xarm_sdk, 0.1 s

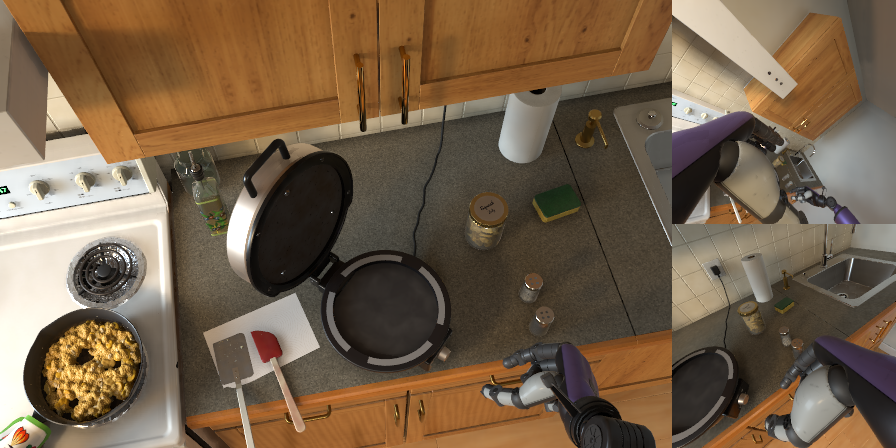R 717 -870 118, 30 62 -73, 63 -70 -34, 37, tips 27 38 218, 27 126 220, 11 76 129, -17 70 115, -37 68 104. L 582 14 671, -24 -96 -17, -97 23 4, 168, tips 26 18 216, 37 -182 218, 7 -183 219, -22 -184 213, -49 -181 180. Camera 359 -567 1533, 48 -2 -88, -16 -98 -7
right.set_servo_cartesian([717.2, -870.2, 117.6, -155.2, -36.6, 26.7])
right.set_gripper_position(187)
right.move_thumb(26.7, 38.0, 217.5)
right.move_index(26.7, 126.3, 219.7)
right.move_middle(11.0, 76.0, 129.4)
right.move_ring(-16.9, 70.1, 115.2)
right.move_little(-37.5, 68.2, 103.8)
left.set_servo_cartesian([582.2, 14.3, 670.8, 167.4, -80.1, -91.2])
left.set_gripper_position(850)
left.move_thumb(26.2, 18.5, 216.2)
left.move_index(36.9, -182.4, 218.3)
left.move_middle(7.0, -182.9, 219.3)
left.move_ring(-21.9, -184.0, 212.7)
left.move_little(-49.1, -180.7, 180.0)

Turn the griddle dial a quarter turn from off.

right.set_servo_cartesian([717.6, -870.5, 118.6, -154.8, -36.7, 26.5])
right.set_gripper_position(186)
right.move_thumb(26.8, 38.2, 218.2)
right.move_index(26.8, 126.3, 219.6)
right.move_middle(10.9, 76.5, 129.5)
right.move_ring(-17.0, 70.8, 114.8)
right.move_little(-37.2, 68.3, 103.8)
left.set_servo_cartesian([582.0, 14.4, 670.9, 167.8, -80.1, -91.6])
